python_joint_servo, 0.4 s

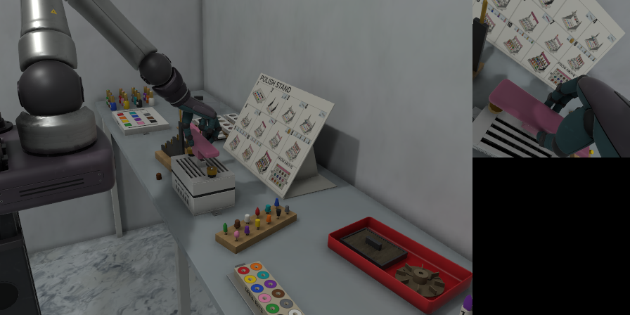R joints -80 43 -62 134 -53 -17 96, 424 130 174, 1 0 -100, 100 -6 1, 34, tips 15 22 124, 24 70 125, 6 70 125, -10 43 56, -22 42 50. Torso joints 749. Base. Camera -23 -860 599, 45 80 -40, 87 -49 1
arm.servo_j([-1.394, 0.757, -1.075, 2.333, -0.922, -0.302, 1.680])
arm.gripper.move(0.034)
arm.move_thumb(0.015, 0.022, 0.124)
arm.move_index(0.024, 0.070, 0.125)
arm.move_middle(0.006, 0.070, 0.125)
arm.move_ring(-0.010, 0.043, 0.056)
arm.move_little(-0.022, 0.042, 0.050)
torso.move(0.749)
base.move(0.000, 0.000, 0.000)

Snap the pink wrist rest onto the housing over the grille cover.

arm.servo_j([-1.394, 0.775, -1.075, 2.336, -0.910, -0.319, 1.679])
arm.gripper.move(0.019)
arm.move_thumb(0.018, 0.059, 0.111)
arm.move_index(0.022, 0.052, 0.120)
arm.move_middle(0.005, 0.051, 0.118)
arm.move_ring(-0.010, 0.042, 0.056)
arm.move_little(-0.021, 0.042, 0.051)
